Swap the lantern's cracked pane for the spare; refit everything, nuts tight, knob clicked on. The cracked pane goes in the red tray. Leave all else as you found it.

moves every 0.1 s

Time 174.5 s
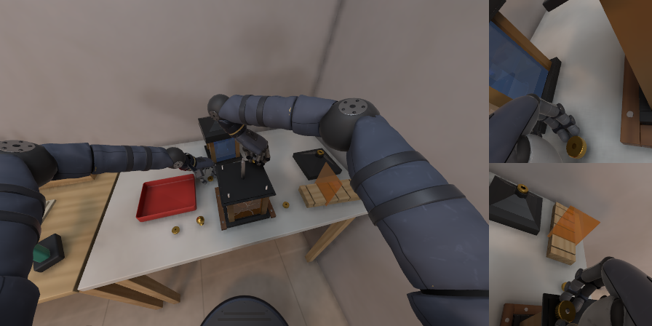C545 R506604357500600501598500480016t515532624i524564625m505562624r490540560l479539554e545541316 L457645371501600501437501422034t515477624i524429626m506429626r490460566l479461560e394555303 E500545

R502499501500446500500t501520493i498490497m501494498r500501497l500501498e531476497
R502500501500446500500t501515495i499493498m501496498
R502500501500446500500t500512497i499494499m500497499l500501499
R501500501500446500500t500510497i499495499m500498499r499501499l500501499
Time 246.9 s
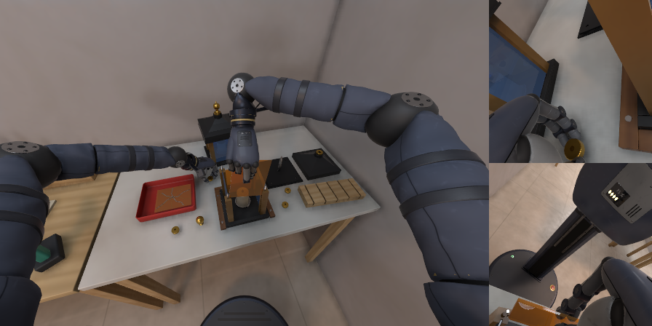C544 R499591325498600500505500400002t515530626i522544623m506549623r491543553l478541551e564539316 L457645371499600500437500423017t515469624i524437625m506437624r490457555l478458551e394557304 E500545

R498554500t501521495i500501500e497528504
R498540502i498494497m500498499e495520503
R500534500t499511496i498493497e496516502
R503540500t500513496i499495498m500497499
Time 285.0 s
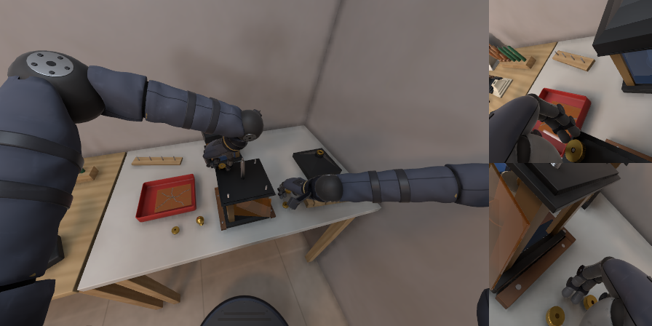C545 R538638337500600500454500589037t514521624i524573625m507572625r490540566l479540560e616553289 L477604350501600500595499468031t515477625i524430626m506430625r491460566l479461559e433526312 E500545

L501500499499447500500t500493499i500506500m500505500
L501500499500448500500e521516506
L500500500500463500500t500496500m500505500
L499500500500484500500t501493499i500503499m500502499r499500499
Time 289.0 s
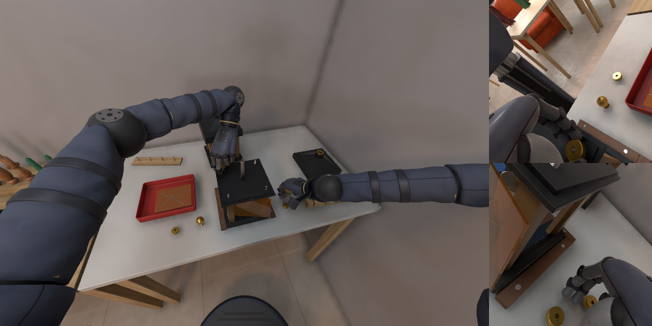C545 R538639337500600500454500589037t514521624i524573625m507572625r490540566l479540560e615553289 L477604350501600499530500595020t516472625i524437626m506437625r490457557l478459552e436548317 E500545

L499500500501503501500t499502500i500498500m500498500
L499500500t499503500i500497500m500496500
Lt499504500i500496500m500495500
Li500495500r500500502l501501502
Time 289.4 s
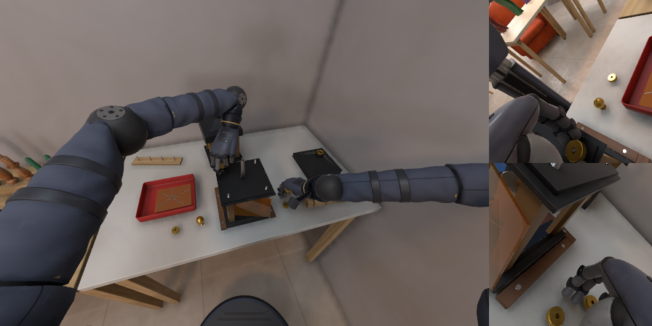C545 R538638337500600500454500589037t514521624i524573625m507572625r490540566l479540560e615552289 L477604350501600500533500594027t516475625i524434626m506433625r490458559l478459553e437546317 E500545

Lt499501500m500497501r500500503l501501504
Lr500499503l500500503
Lm500499500r500500502l500500503
L500500500500499500500r500500502
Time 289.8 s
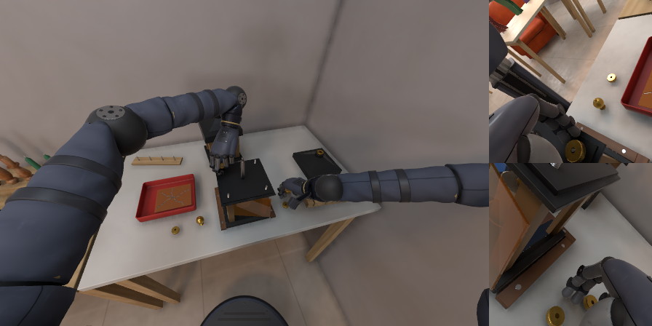C545 R538638337500600500454500589037t514521624i524573625m507572625r490540566l479540560e616552289 L477604350500600500533500594031t515477625i524430626m506431626r490458562l478459557e437546317 E500545

L500500500500483500500
L500500500500462500500r500500502l500501501e479503498
L498500500500450500500r500501501
L498500500500447499500e458500494
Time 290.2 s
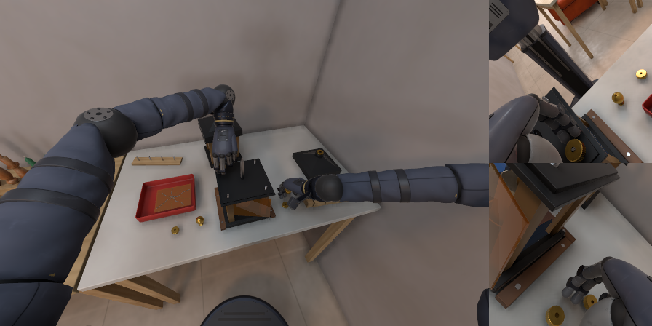C545 R538638337500600500454500589037t514521624i524573625m507572625r490540566l479540560e615552289 L477604350500600500488500599031t515476625i524430626m506430625r490458564l478460559e429547316 E500545

L499500500500447499500r500501501l501500501
L500500499500447499500
L501500499500447499500r500501501e450494482
L500500499500446499500
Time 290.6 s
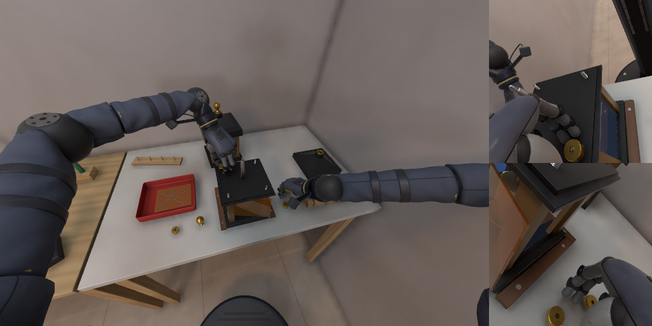C545 R538638337500600500454500589037t514521624i524573625m507572625r490540566l479540560e616553289 L477604350500600500422499563031t515476625i524431626m506430625r490459565l479461559e409546311 E500545

L500500500500446499500e457484476
L500500500500447499500
L500500499500451499500
L500499499500456499500e486467482
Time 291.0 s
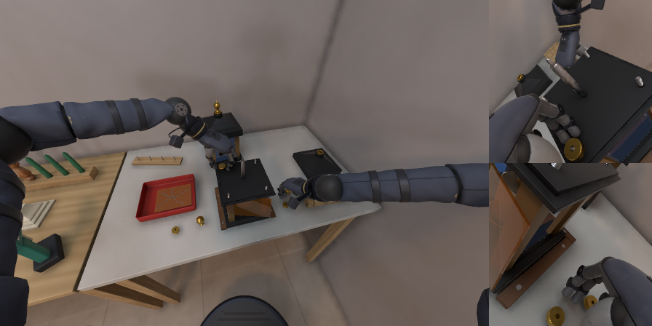C545 R538638337500600500454500589037t514521624i524573625m507572625r490540566l479540560e616552289 L477604350500600499400500491031t515476625i524431626m506430625r490460566l479460560e394538302 E500545

L500499499501462499500
L501500500501470500500
L501500499500477500500
L501500500500480500500e522463495
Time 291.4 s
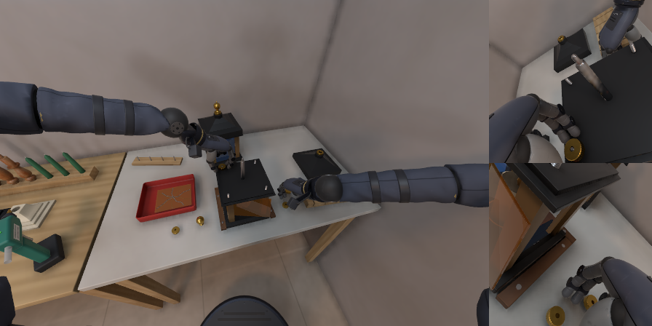C545 R538639337500600500454500589037t514521624i524573625m507572625r490540566l479540560e615553289 L477604350500600500415500448031t515476625i524430626m506430625r490460566l479460560e396523297 E500545

L501500500500481500500e534455494
L500499500500481500500e540456493
L499499500499480500500e530470495
L500500499499480500500e513489499
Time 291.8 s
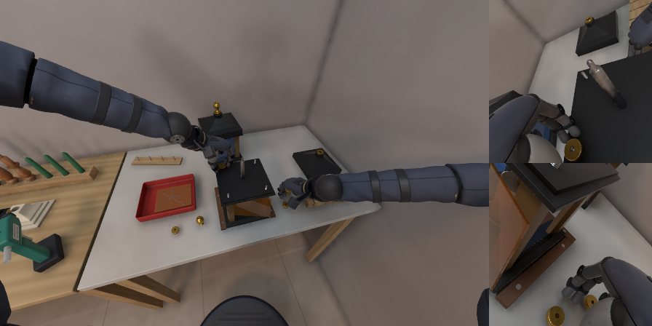C545 R538638337500600500454500589037t514521624i524573625m507572625r490540566l479540560e615552289 L477604350500600500433500426031t515476625i524430626m506430625r490460566l479460560e409507295 E500545

L499501500500480500500e499504502
L499500501500481500500e491513505
L500500501500481500500e490516507
L501500501500476500500e491520510
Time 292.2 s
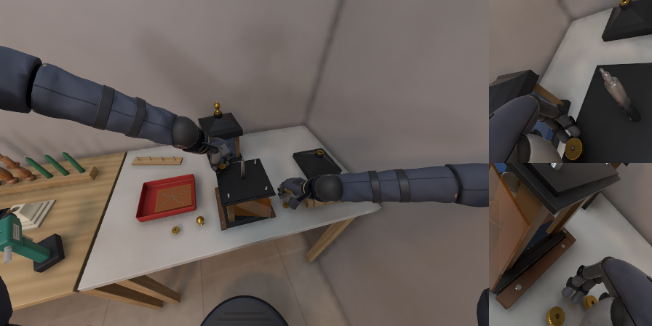C545 R538638337500600500454500589037t514521624i524573625m507572625r490540566l479540560e616553289 L477604350500600500456500410031t515476625i524430626m506430625r490460566l479460560e408510296 E500545

L501500500500464500500e497526515
L500500500500453500500
L500500500500448500500
L501500500500447501500
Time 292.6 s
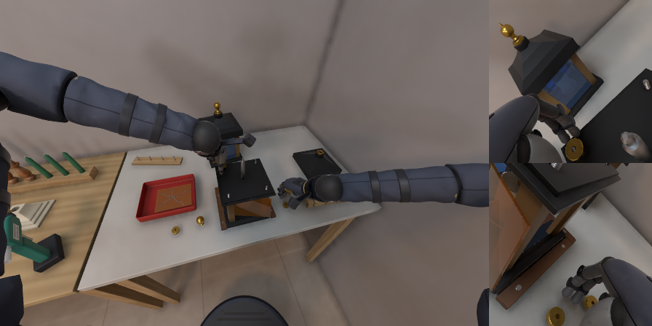C545 R538638337500600500454500589037t514521624i524573625m507572625r490540566l479540560e616552289 L477604350501600500507500400031t515476625i524430626m506430625r490460566l479460560e413517303 E500545

L502500499500447501500
L501500500500447501500e535521519
L500500500499447500500e528532520
L499502499498447500500
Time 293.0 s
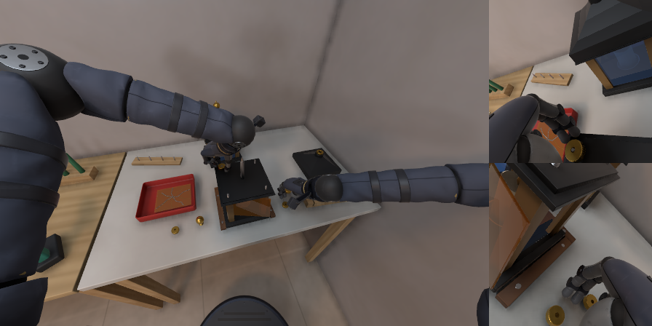C545 R538638337500600500454500589037t514521624i524573625m507572625r490540566l479540560e615552289 L477604350501600501575500434031t515476625i524430626m506430625r490460566l479460560e427524311 E500545

L500501499499447500500e533514509
L501500499499447500500t500494500i500506500m500505500
L501500499500447500500
L500501500499454500500t500494500m500505500e516515505
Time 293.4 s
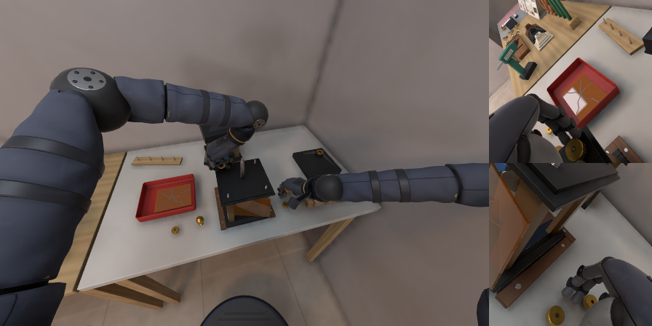C545 R538638337500600500455500589037t514521624i524573625m507572625r490540566l479540560e615552289 L477604350501600500599499516023t515473625i524435626m506434625r490460566l479460560e438531314 E500545

L499500501499474500500t501487496i499506498m500505498l500500499
L499500500500492500500t503476491i498511496m500509496r500500497l500500497
Lt504476491i498511496m500509496
Lt504478493r500500497
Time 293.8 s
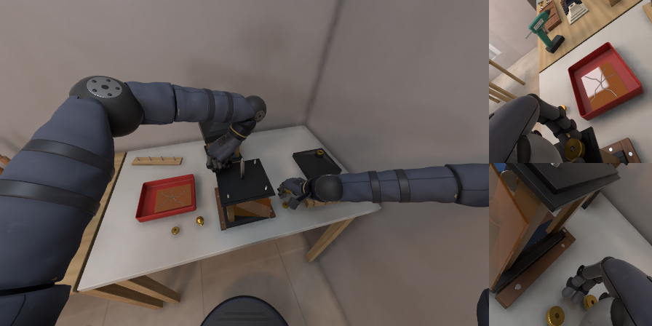C545 R538638337500600500454500589037t514521624i524573625m507572625r490540566l479540560e615553288 L477604350500600500592500539018t514469624i523437625m506437624r490460563l479460557e441533314 E500545

L499499499500507500500i499511497r500500497l501500498
L499499499500526500500t503479493l501499498
L499499500500544500500t502481494i499509497m500506498r500500497l501499498
L498499500501552500500t501485495i498508498m500504499r500500497l500500498e480481493
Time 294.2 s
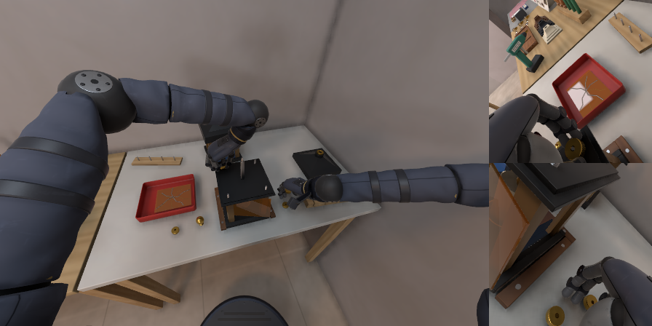C545 R538638337500600500454500589037t514521624i524573625m507572625r490540566l479540560e615553288 L477604350500600500599500515017t515469624i524437625m506437624r490460561l479460555e438530314 E500545

L499499500501553500500t501488496i499506498m500503499l500500498
L499499500500553500500t501490497i499505499m500502499r500499497l500500498
L499500501500553500500l500499498e466487490
L499499500500553500500t501488497i499506498m500503499
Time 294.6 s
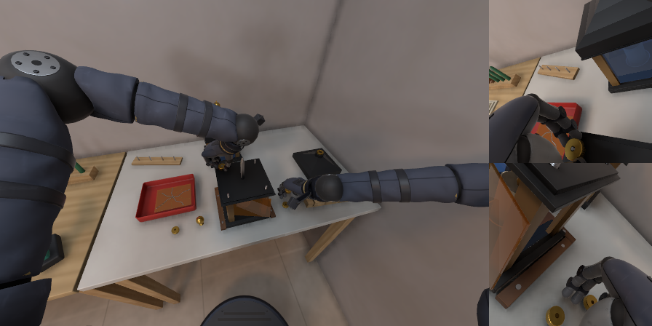C545 R538638337500600500454500589037t514521624i524573625m507572625r490540566l479540560e615552289 L477604350500600500575500434019t515470624i524437625m506437624r491459557l479459552e426524310 E500545

L499499500500552500500t501485496i499507498m500504499r499499499e458493486
L500500500500552499500l500499499
L500500500500553499500t501486496r499498499e453503482
L500500500500553499500t501488496i499507498
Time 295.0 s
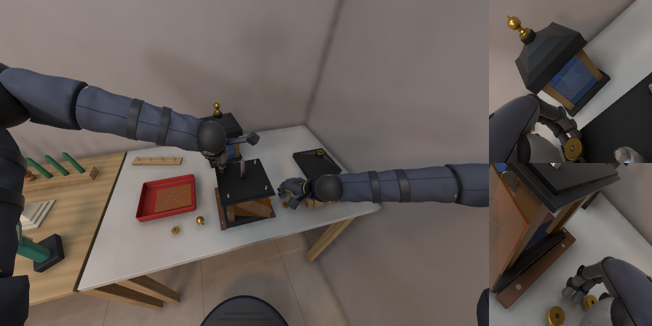C545 R538638337500600500454500589037t514521624i524573625m507572625r490540566l479540560e616553289 L477604350500600499507499400018t515470624i524436625m506437625r490458556l478458551e408523304 E500545

L500499500500550499500t501489497i499506498m499504499e463507482
L500500500500543499500t501490497e476502486
L500500500500537499500t501489497e487497490
L500500500500533500500t501488497i499507498m500504498
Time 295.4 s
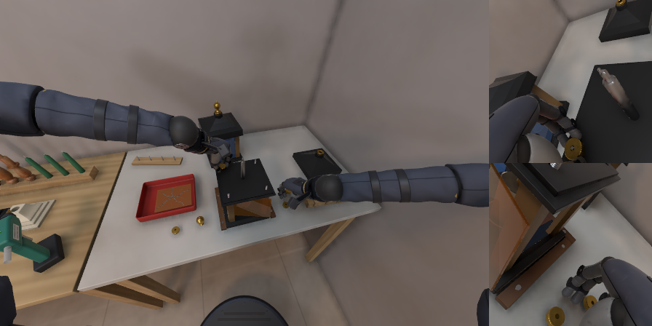C545 R538638337500600500455500589037t514521624i524573625m507572625r490540566l479540560e616552289 L477604350500600499445499417018t515469624i524436625m505437625r490457556l478458551e397524298 E500545

L501499500501531500500t501487496i499508498m500505498e488514498
L501499500501531499500t501486496e483533501
L501499500500531499500e482546503
L500499500500533500500t501486496e489551506
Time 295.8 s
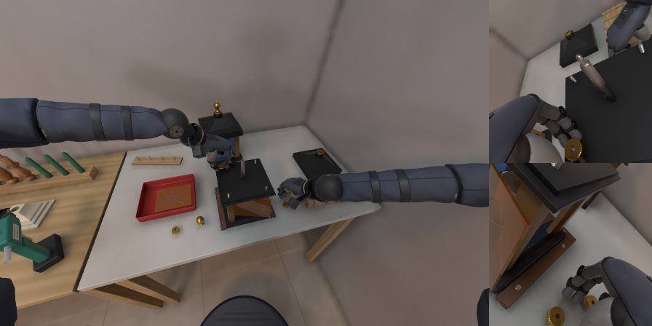C545 R538638337500600500454500589037t514521624i524573625m507572625r490540566l479540560e616552289 L477604350500600500414500449018t515470624i524437625m505437625r490457556l478458551e391535298 E500545

L501499500500538500500e498552509
L500500499500542500500t500488497i498506498m501503499
L500500499500547500500t500489497
L501499499500552500500t501490497
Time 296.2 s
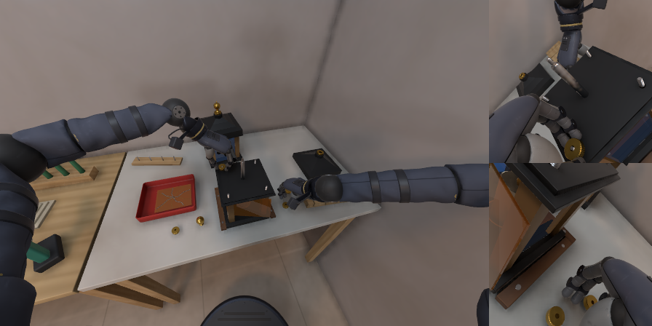C545 R538639337500600500455500589037t514521624i524573625m507572625r490540566l479540560e616553289 L477604350500600500400500507018t514469624i524436625m506436625r490457556l478458551e394552303 E500545

L501499499500554500500i499506498
L501500499500553500500e546505523
L500499499501553500500t501488497m500504498e549496522
L500499499501553501500t501485496i499507498m500505498e551493518
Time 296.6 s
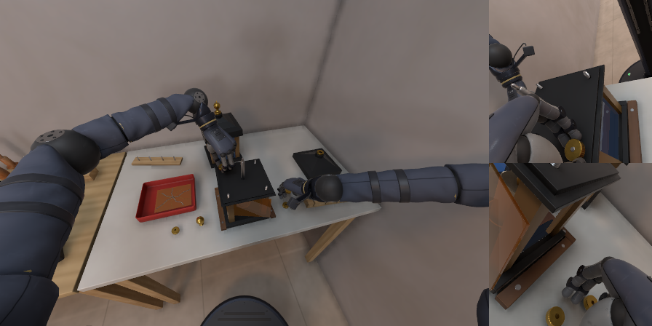C545 R538638337500600500455500589037t514521624i524573625m507572625r490540566l479540560e616553288 L477604350501600500434501575018t515470624i523437625m506437625r490457556l478458551e412555312 E500545

L500499499501553501500t501483495i499508498m500506498
L500499499501554501500e547491510
L500499499501554501500t501484495i499507498m500505498e542482506
L500499499501550502500t501489497i499505499m500503499e535474502
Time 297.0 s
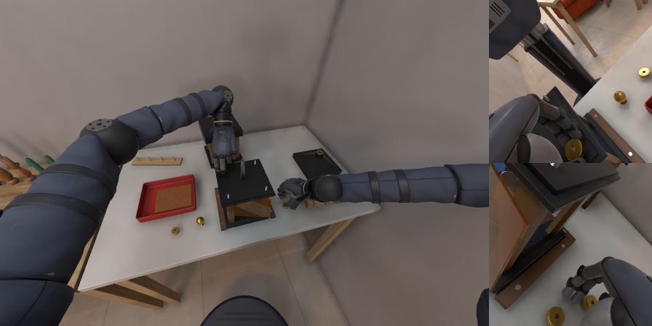C545 R538639337500600500454500589037t514521624i524573625m507572625r490540566l479540560e615553288 L477605350502600499506500600018t515470624i524437625m506437625r490457556l478458551e431552317 E500545

L499499499501531502500t500496499i500502499m500501499
L499499499501512502500t499501500i500499500m500499500
Lt499502500i500498500m500497500
Lt499502500i500497500m500496500
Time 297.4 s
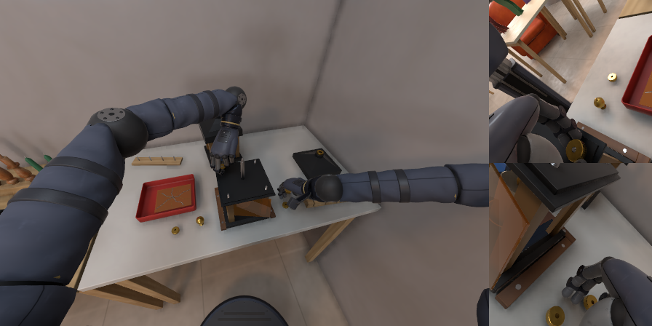C545 R538639337500600500454500589037t514521624i524573625m507572625r490540566l479540560e615553289 L477604350501600499533500594022t516473625i524436625m506436625r490457556l478458551e436547317 E500545

Lt499503500i500496500m500495500
hold
hold
L499500501500500500500i500498500r500502504l500502504
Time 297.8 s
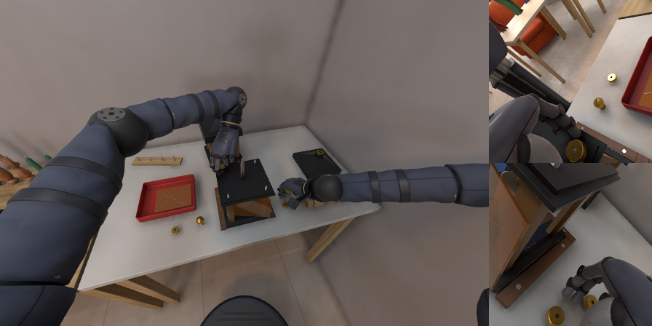C545 R538638337500600500454500589037t514521624i524573625m507572625r490540566l479540560e615553289 L477604350500600500533500594029t515476625i524432625m506432625r490457556l478458551e436547317 E500545

Lm500499501r500501504l500501503
L500500500500496500500r500502507l501502506
L500500499500478500500l500500503e489500499
L499500500500457500500r500500504l500500503
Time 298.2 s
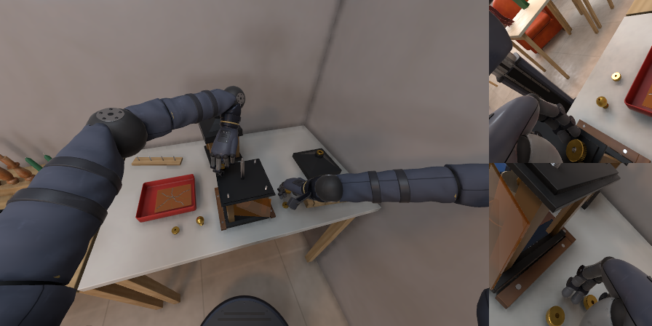C545 R538638337500600500455500589037t514521624i524573625m507572625r490540566l479540560e615553289 L477604350500600500521500598030t515476625i524431625m506431625r490460563l478460556e435547317 E500545

L498500501500447500500r500500502l500500502e463502495
L499500500500445500500r500500502
L499499499500444500500e449498488
L500500499500444499500r500500501l501500501
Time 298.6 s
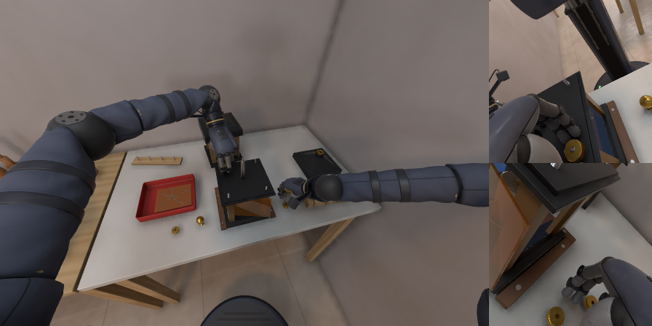C545 R538638337500600500454500589037t514521624i524573625m507572625r490540566l479540560e616552288 L477604350499600500445500584030t515476625i524430625m506431625r490460565l478460558e418547314 E500545

L500500500500444499500e448491479
L500499500500444499500m500499500l500501501
L499500500500444499500l500501501e457482474
L500500499501446499500
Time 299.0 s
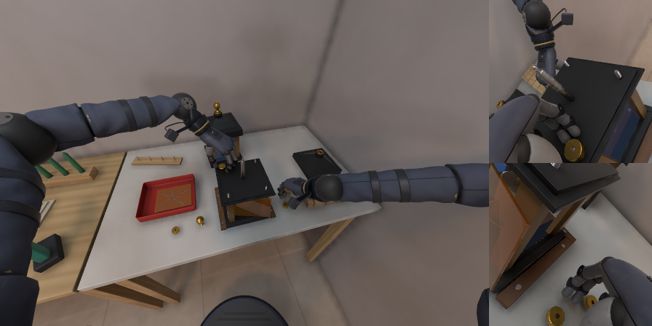C545 R538638337500600500454500589037t514521624i524573625m507572625r490540566l479540560e616553289 L477604350499600499402499517031t515476625i524430625m506430625r490460566l478461560e398543305 E500545

L500499499501453499500e481469480
L501499499500460499500
L501499500500464500500
L501500500500471500500e516456492
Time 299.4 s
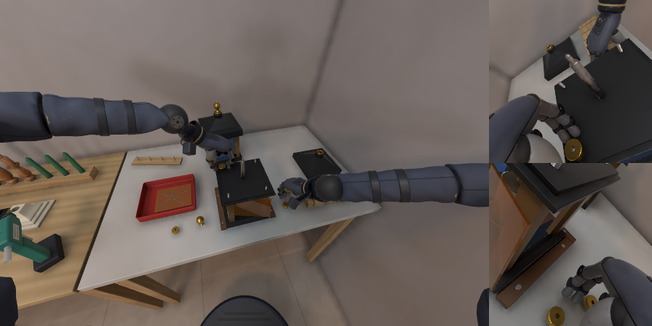C545 R538638337500600500454500589037t514521624i524573625m507572625r490540566l479540560e616552289 L477604350500600499410500457031t515476625i524431625m506430625r490460566l478461560e394528298 E500545

L500500500501477500500
L500500500500481500500e532455494
L500499499500482500500e539457494
L499499500500481500500e530469494
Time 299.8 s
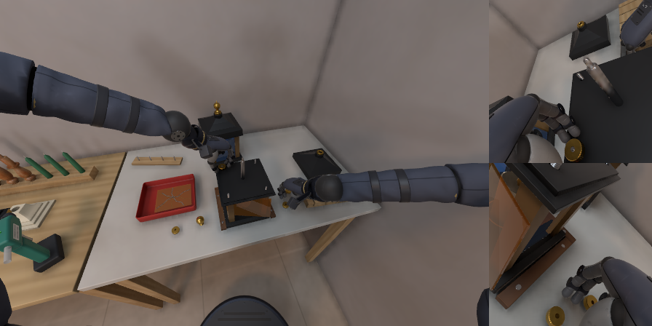C545 R538638337500600500454500589037t514521624i524573625m507572625r490540566l479540560e616552289 L477604350500600500427500432031t515476625i524431625m506430625r490460566l478461560e407509295 E500545

L500500499500481500500e515487497
L500501499499476500500e498505503
L500500501500469500500e488519509
L500499502501465500500e488526513
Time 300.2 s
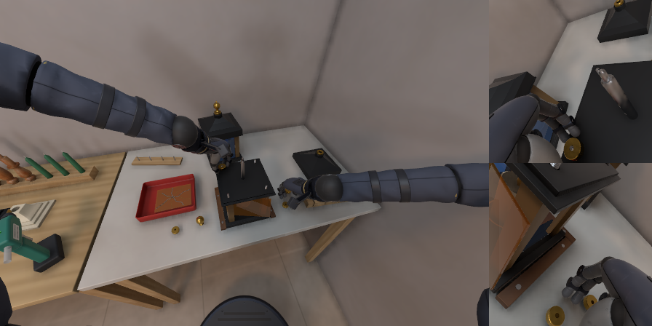C545 R538638337500600500454500589037t514521624i524573625m507572625r490540566l479540560e616552289 L477604350500600499455499411031t514476625i524431625m506430625r490460566l478461560e408510296 E500545

L500500501501459500500t501500500e496531518
L500500500500451500500e512528522
L501500500499446500500
L501500500499445500500
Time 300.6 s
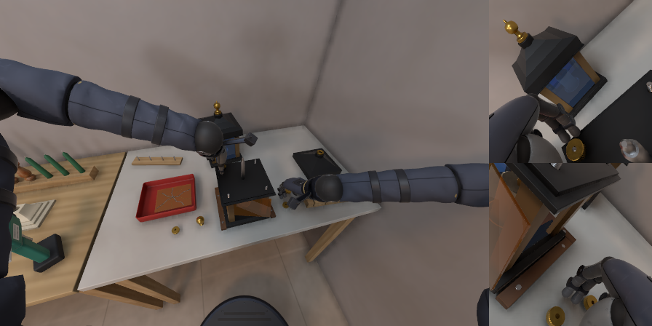C545 R538638337500600500455500589037t514521624i524573625m507572625r490540566l479540560e616552289 L477604350501600500512500401031t515476625i524431625m506430625r490460566l478461560e412520304 E500545

L501500499500445501500e548503516
L501500499500444501500e541515517
L501501499499444500500
L499502499498445500500t500497500i500501500m500502500e534518512
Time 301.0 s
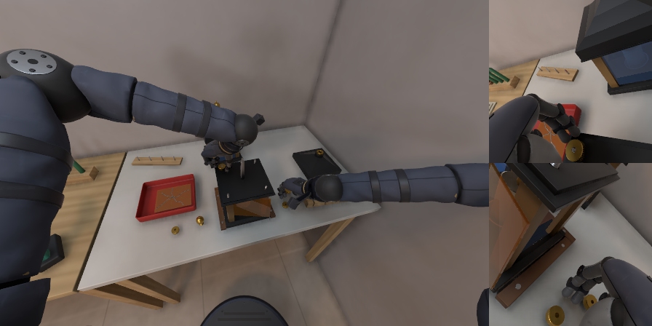C545 R538638337500600500455500589037t514521624i524573625m507572625r490540566l479540560e615552289 L477604350501600501586500449031t515476625i524431625m506430625r490460566l478461560e429525311 E500545

L500501500499445500500t500494500i500505500m500505500e534513508
L501500499499446500500m500505500
L501499499499461500500t500499500i500505500m500505500
L499500500500483500500t501492498i499502499m500502499l501500499
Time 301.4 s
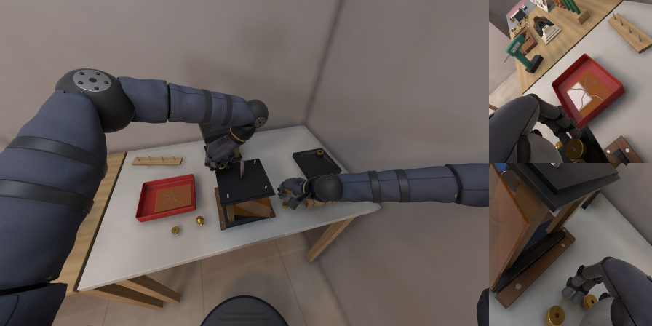C545 R538638337500600500455500589037t514521624i524573625m507572625r490540566l479540560e615552289 L477604350501600500599499514023t515472625i524435625m506434625r490460566l478461560e439531314 E500545

Lt502481494i498507498m499507497r500500497l501500497
L499500499500500500500t503475491i498509497m499509496
L500500499500501500500t503471488i499511496m499511495r500500497l501500497
L499500500500516500500t503471488i499512496r500500497l501500497
